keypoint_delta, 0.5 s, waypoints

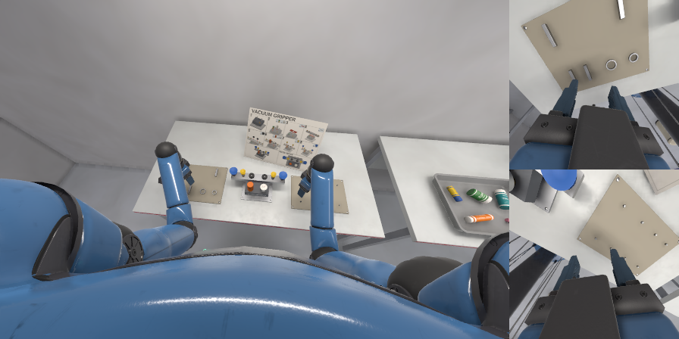R 239 736 329, 0 100 0, 77 0 64, 59. L -337 751 397, 0 100 0, 81 0 -58, 59. Base. Head 6 59. Camera 894, 0 86 51, 100 0 0

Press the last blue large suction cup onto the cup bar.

done
